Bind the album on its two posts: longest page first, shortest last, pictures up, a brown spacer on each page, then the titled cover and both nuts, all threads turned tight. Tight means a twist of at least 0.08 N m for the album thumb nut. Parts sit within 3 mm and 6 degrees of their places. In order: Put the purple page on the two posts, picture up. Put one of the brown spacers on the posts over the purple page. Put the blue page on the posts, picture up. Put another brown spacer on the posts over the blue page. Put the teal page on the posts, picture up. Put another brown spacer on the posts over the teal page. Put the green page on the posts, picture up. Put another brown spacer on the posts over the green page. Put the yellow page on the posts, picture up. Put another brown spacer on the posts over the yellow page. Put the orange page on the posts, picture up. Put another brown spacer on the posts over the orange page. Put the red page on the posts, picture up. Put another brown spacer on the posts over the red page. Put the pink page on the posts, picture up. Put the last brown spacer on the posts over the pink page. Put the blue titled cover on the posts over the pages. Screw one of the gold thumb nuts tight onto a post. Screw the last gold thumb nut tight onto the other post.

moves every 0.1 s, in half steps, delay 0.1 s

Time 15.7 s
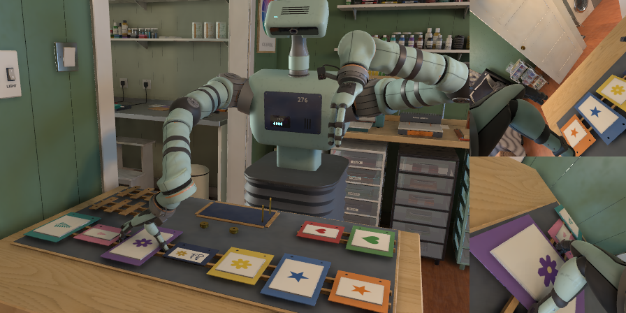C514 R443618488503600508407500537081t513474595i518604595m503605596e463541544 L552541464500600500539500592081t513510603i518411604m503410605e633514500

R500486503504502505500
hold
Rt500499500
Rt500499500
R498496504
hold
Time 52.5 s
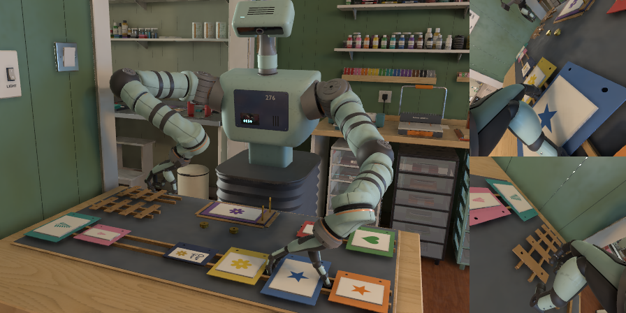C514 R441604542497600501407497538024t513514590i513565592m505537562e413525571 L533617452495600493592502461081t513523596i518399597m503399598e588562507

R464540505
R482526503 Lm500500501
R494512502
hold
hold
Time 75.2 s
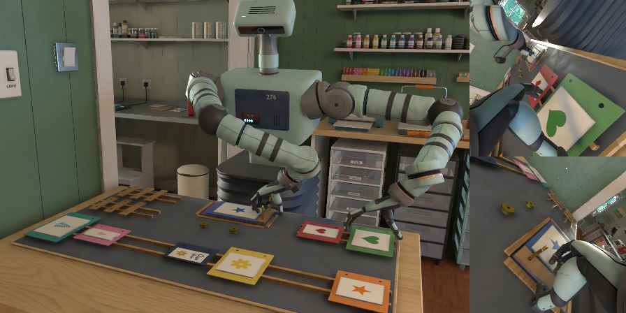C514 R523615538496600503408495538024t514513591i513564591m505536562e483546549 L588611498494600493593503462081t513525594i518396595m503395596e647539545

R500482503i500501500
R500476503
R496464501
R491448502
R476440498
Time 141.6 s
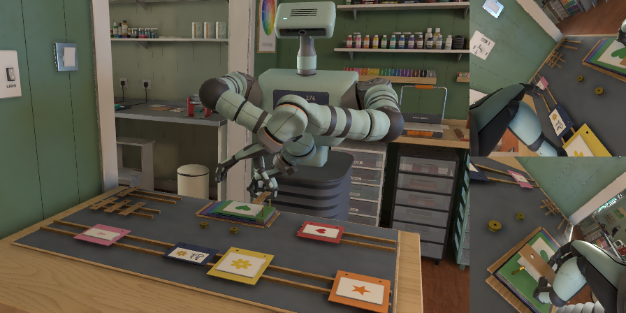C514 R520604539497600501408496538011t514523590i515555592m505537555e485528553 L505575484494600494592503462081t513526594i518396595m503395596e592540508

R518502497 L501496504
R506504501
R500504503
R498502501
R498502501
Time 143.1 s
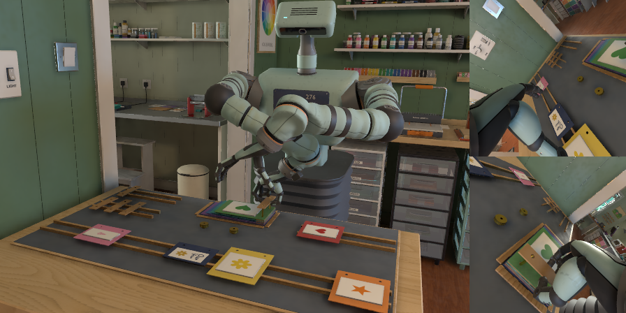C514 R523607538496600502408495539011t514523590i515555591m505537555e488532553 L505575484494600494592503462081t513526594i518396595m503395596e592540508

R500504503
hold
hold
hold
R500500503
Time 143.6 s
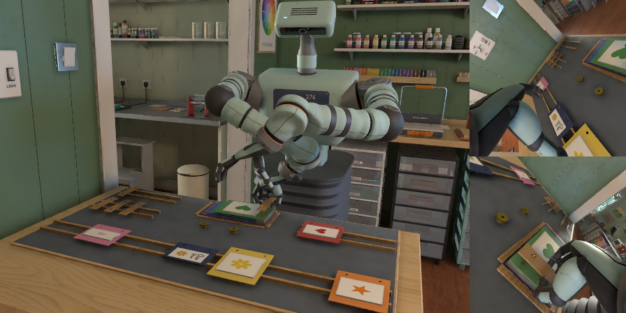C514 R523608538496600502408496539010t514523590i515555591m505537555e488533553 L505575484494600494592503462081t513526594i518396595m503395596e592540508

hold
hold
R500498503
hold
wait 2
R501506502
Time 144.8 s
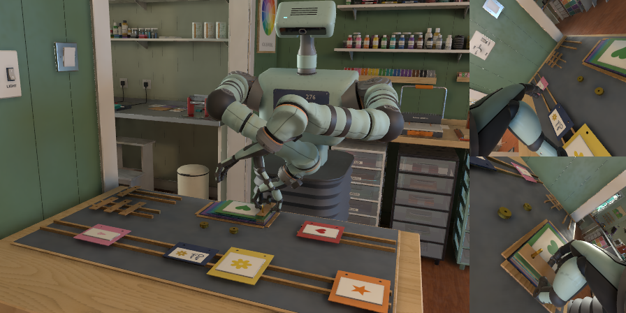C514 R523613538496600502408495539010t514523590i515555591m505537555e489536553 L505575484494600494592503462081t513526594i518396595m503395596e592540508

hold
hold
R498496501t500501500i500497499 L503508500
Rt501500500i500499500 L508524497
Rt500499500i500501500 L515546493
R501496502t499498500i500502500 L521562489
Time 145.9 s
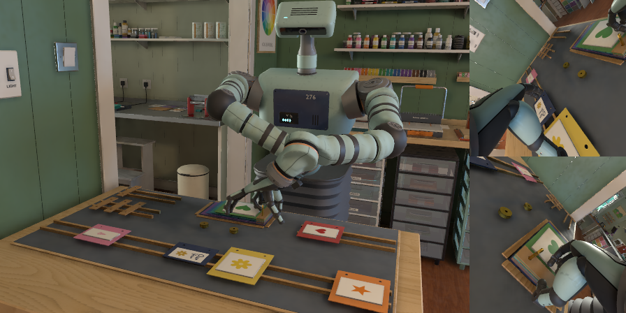C514 R523612538496600502408495539021t514516591i514562592m505537557e489535553 L511596480494600493592503461081t513526594i518396595m503395596e596552510

R500486503t500499499m500500504 L501500502500500500500
R500480503
R497474502m500500502
R491462504
R480452507
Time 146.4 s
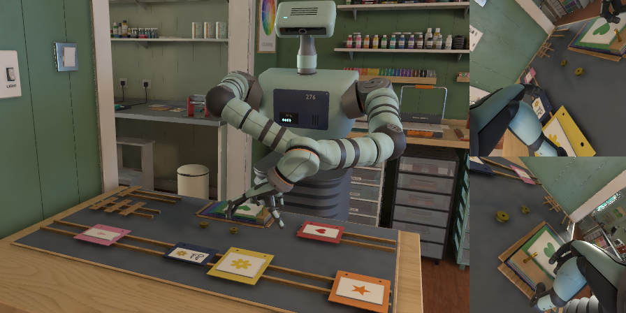C514 R522608538496600502408496538025t513514590i513565592m505536562e487531553 L511597480494600493592503461081t513526594i518396595m503395596e596552510

R460450513
R439458519
R421470525e425474527
R406482529e417482536
R402492530e417482543
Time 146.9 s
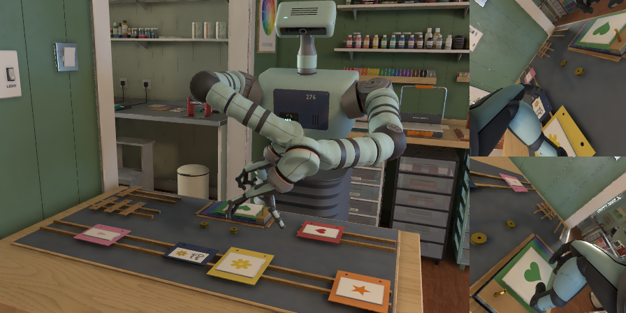C514 R507597542496600502408496538025t513514590i513565592m505537562e469522560 L511597480494600493592503461081t513526594i518396595m503395596e596553510

R400496531e424482548
R400498531e427484553
R402496530e431482558
R402496530e435482563
R402496530
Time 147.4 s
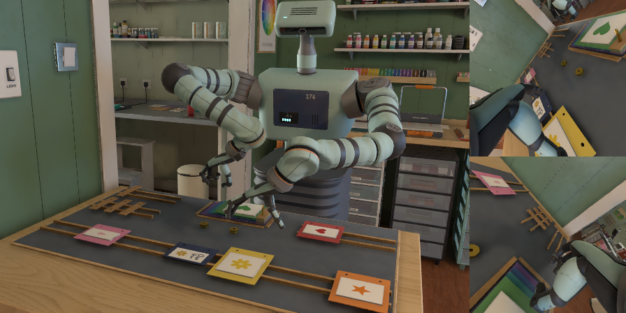C514 R479597550497600502408496538025t513514590i513565592m505537562e449516576 L511597480494600493592503461081t513526594i518396595m503395596e596552510

R402494530
R402490530500500500500
R402490530
R402490530
R403490529
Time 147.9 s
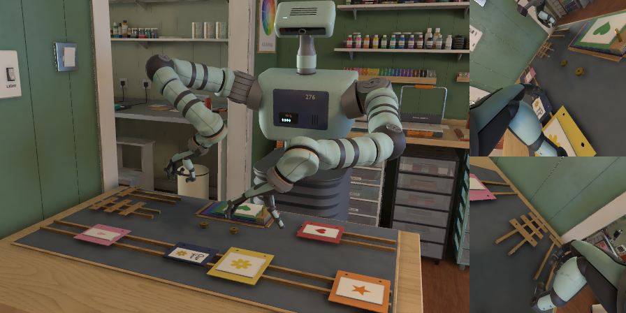C514 R455596557497600502408497538025t513514590i513565592m505537562e438512593 L511597480494600493592503461081t513526594i518396595m503395596e596552510

R408492528
R424498523
R443504518
R466506511
R486506505498500501500
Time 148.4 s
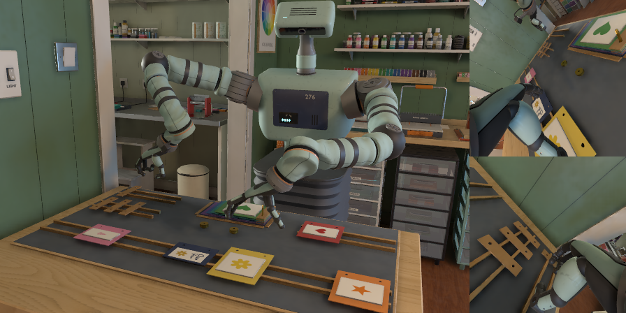C514 R431596564497600502408497539025t513514590i513565592m505537562e431510610 L511597480494600493592503461081t513526594i518396595m503395596e596552510

R497502502
hold
hold
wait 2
R506496501 L504498502
L506498501
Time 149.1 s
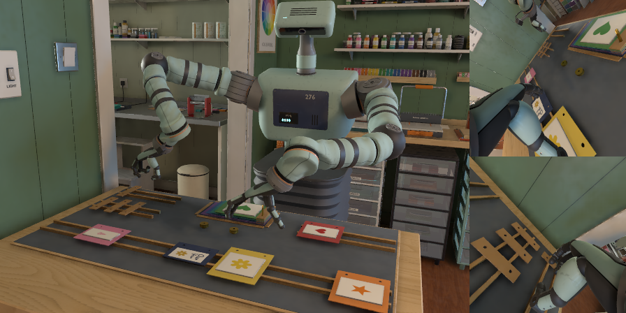C514 R430597564497600501408497539025t513514590i513565592m505537562e431511610 L511597480494600493592503461081t513526594i518396595m503395596e596552510

hold
R503496500
hold
hold
B504500500
B515499501
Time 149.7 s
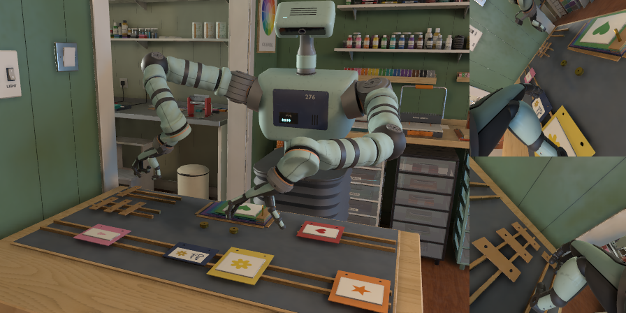C514 R430597563497600501408497539025t513514590i513565592m505537562e431511610 L511597479494600493592503461081t513526594i518396595m503395596e596553510

B528497501
B537497501
B536497501
B527498501
B512499501
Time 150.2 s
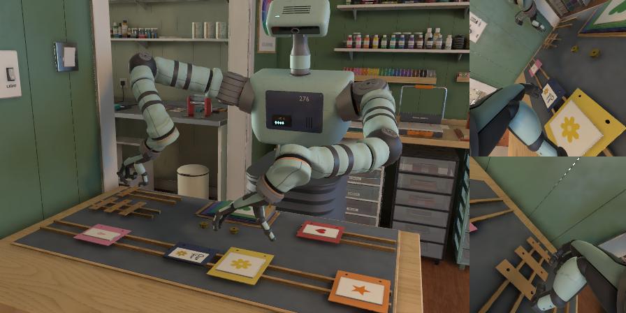C514 R421598546497600502408497538025t513514590i513565592m505537562e423511594 L503599462494600494592503462081t513526594i518396595m503395596e588553495

hold
L511484517
hold
hold
hold
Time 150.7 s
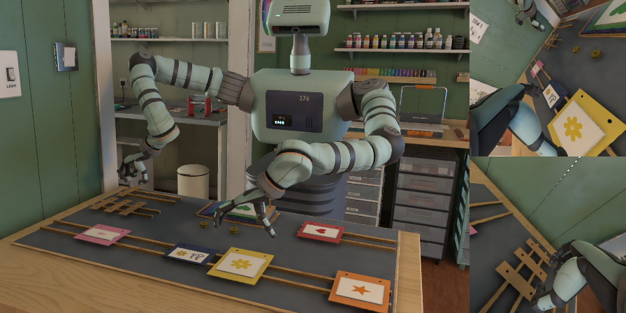C514 R422597548497600501408497538025t513514590i513565592m505537562e423511594 L504597465494600493592503462081t513526594i518396595m503395596e588552495

hold
hold
hold
hold
R501512502t500502500i500498499 L501512502
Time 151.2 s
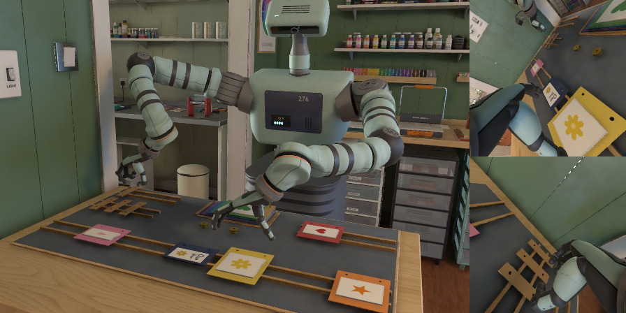C514 R422597548497600501408497538025t513514590i513565592m505537562e423511594 L504597464494600493592503462081t513526594i518396595m503395596e588552495

R500530500i500497499 L501528502
R501548502t500501500i500498500 L501544502
R502558503t500501500i500498500 L502554503
R502548503t500503499i500497499m500500498 L502548503
R504532505t500501500i500501500m501500500 L502530503
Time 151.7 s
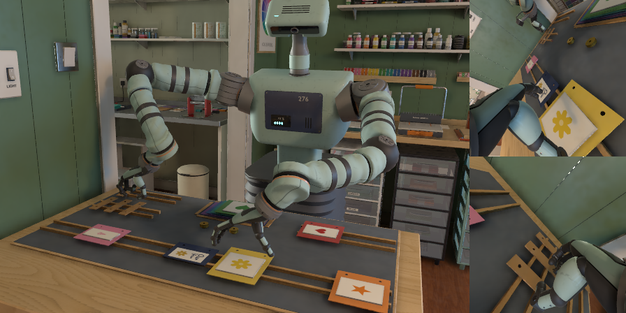C514 R422609548497600501408497538021t513515590i514562591m505537562e423517590 L504608464494600493592503462081t513526594i518396595m503395596e587557497

R502514503m500500501 L502512503
Ri500502501m500500501 L504502502
hold
hold
L501500502
L501506502
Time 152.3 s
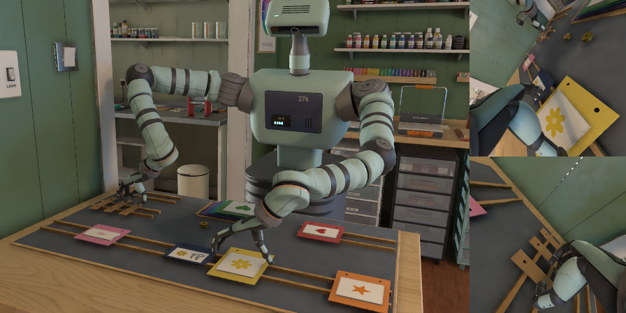C514 R422612548497600501408497538021t513516590i514563592m505537562e423519589 L504611464494600493592503462081t513526594i518396595m503395596e586560498

L502514503
L502520503
L503516500
L503510500
hold
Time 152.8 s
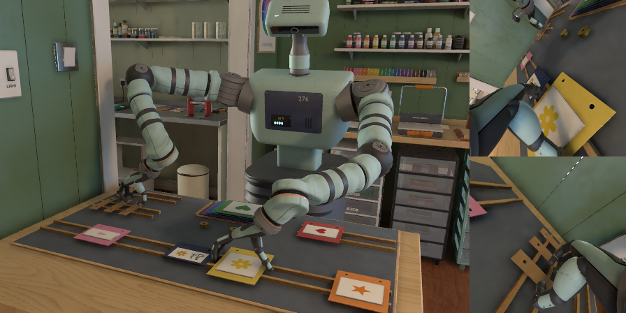C514 R422612548497600501408497538021t513516590i514563592m505537562e423519589 L504616464494600493592503462081t513526594i518396595m503395596e584562499

hold
hold
Lt500495504i500505504m500506504
hold
Li500506504m500506504
Lt500500499i500502501
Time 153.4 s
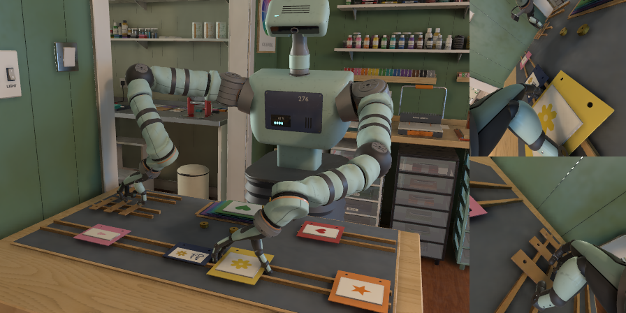C514 R422612548497600501408497538021t513516590i514563592m505537562e423519589 L504616464494600493592503462081t513523597i518399597m503399599e584562499

Lt500499500i499504502m500501500
Lt500498500m500500499
Lt500496502i500504502m500501500
Lm500502501
hold
L502496503
L502494503
hold
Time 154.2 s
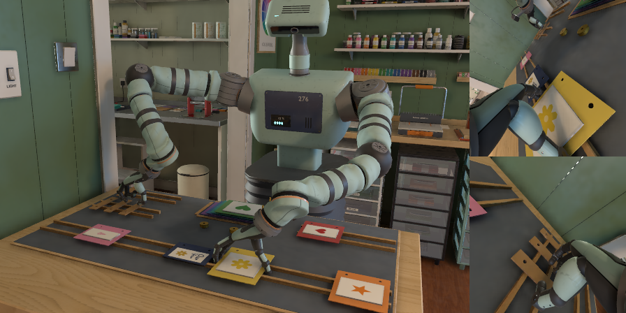C514 R422612548497600501408497538021t513516590i514563592m505537562e423519589 L504616464494600493592503462081t513522597i518401598m503401600e584562499

L503490500
L503488500
L502486503
L502484503
L504484502
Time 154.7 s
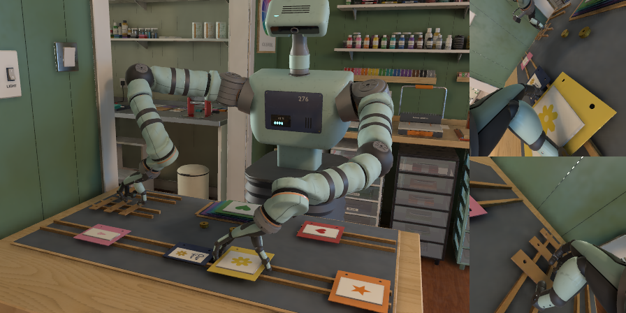C514 R422612548497600501408497538021t513516590i514563592m505537562e423519589 L503614464494600493592503462081t513522597i518401598m503401600e585561499

L504484502
L502482503500502500500
L502478503
L502472509500504500500
L503464518500508500500
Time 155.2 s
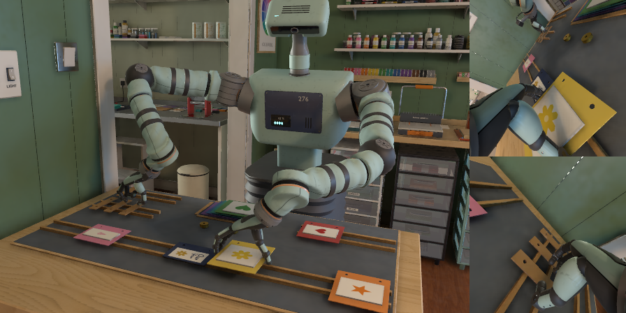C514 R422612548497600501408497538021t513516590i514563592m505537562e423519589 L504609465494600493592503460081t513522597i518401598m504401600e586559498

L504460525500512500500
L504460535501518502500
L504464542501524502500
L504470548500526500500
L503476550500528500500e498488497
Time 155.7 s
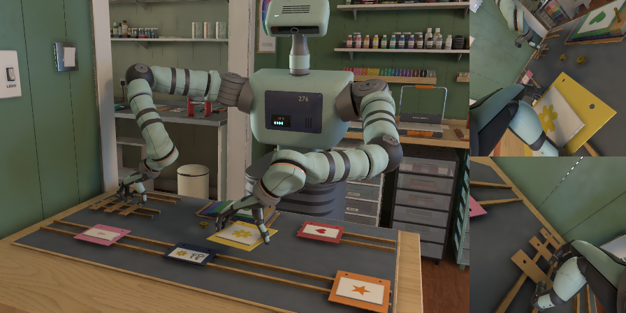C514 R422612548497600501408497538021t513516590i514563592m505537562e423519589 L504600474492600494583503444081t513522597i518401598m504401600e589557496

L502484552502528499500e496492498
L503488550502528499500
L504494552500528500500
L503496550501528502500
L503498550503528500500
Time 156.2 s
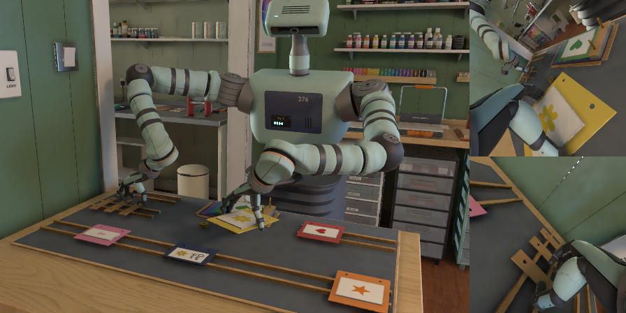C514 R422612548497600501408497538021t513516590i514563592m505537562e423520589 L504598488491600496565503424081t513522597i518401598m504401600e589556496

L503496553502528499500
L503496553500528500500
L503498550500528500500
L503498550500528500500
L502496552500528500500
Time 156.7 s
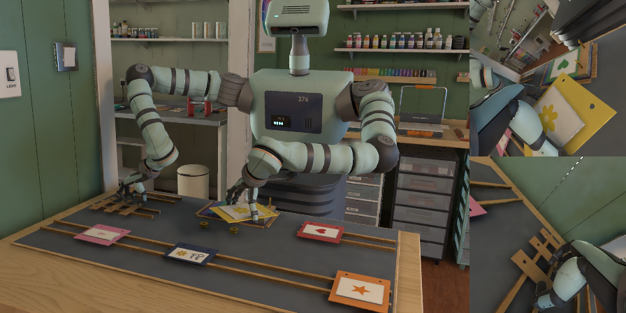C514 R422612548497600501408497538021t513516590i514563592m505537562e423520589 L504598501491600498545503411081t513522597i518401598m504401600e587557497

L503496550500528500500
L504496552500528500500
L504498552502528499500
L502498552502528499500
L503496550500528500500
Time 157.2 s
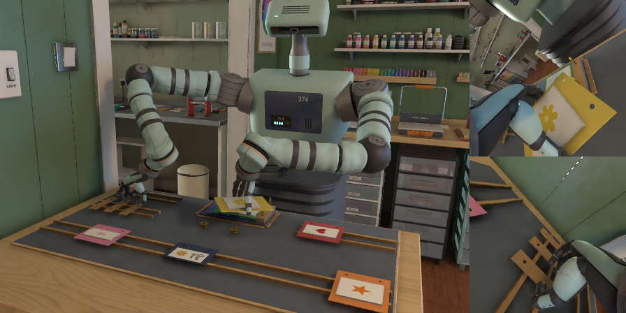C514 R422612548497600501408497538021t513516590i514563592m505537562e423520589 L504598516491600501517503401081t513522597i518401598m504401600e581558499

L503496550500528500500
L503498550500528500500
L503498550500528500500
L503500550500528500500
L502500552503528500500
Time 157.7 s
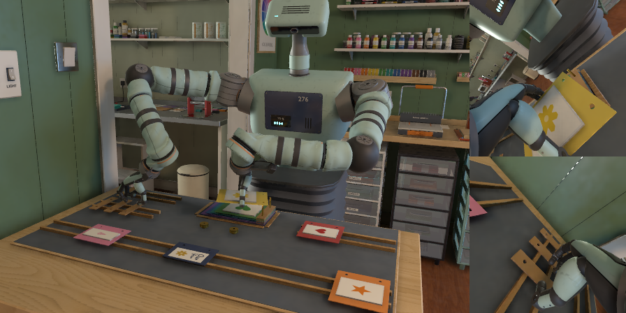C514 R422612548497600501408497538021t513516590i514563592m505537562e423520589 L505598530492600503490502401081t513522597i518401598m503401600e575558501

L503502550500528500500
L505504549500526500500
L504508545500524500500
L504510538500520500500
L502508529500516500500
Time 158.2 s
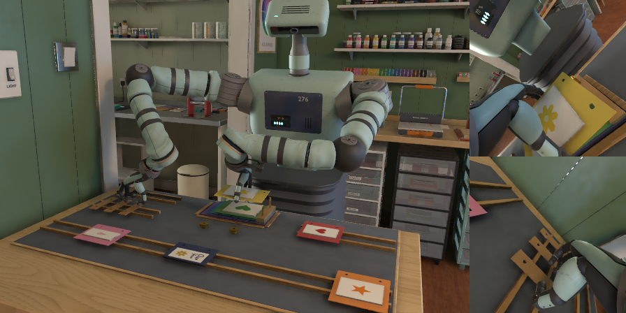C514 R422612548497600501408497538021t513516590i514563592m505537562e423520589 L505601542493600505467503406081t513522597i518401598m503401600e568559505

L503506520500510500500
L503504510501506502500
L502502506
L502500503500500500500
hold
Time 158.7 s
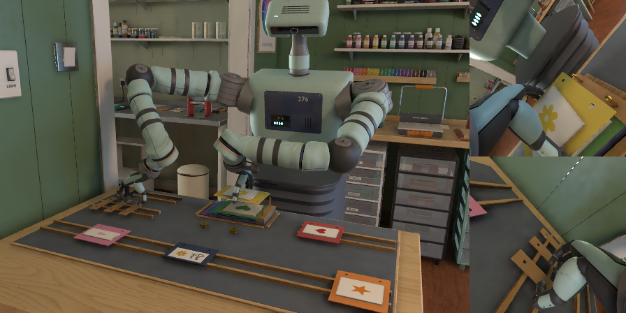C514 R422612548497600501408497538021t513516590i514563592m505537562e423520589 L505603545493600506462503408081t513522597i518401598m503401600e567561506

hold
L510496497499500498500
L520498493499500496500
L521498491501500494500
L520500493501500494500
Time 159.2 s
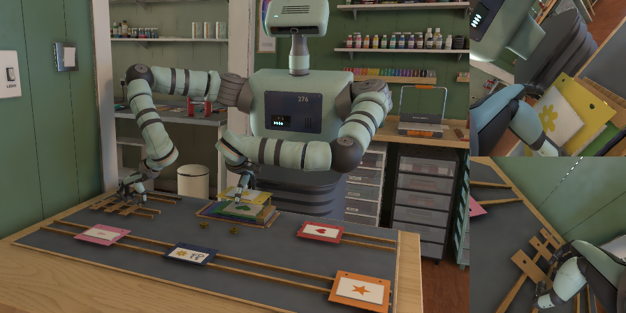C514 R422612548497600501408497538021t513516590i514563592m505537562e423520589 L508603544496600506462504408081t513522597i518401598m503401600e568560505

L514502495
L507506500
L503508500
L501508502
L501508502
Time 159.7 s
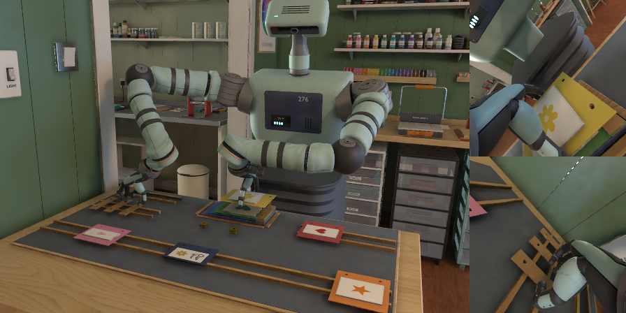C514 R422612548497600501408497538021t513516590i514563592m505537562e423520589 L509605543497600506462505408081t513522597i518401598m503401600e569561505

L503508500
L503506500
L501502502
L501500502
L504498502
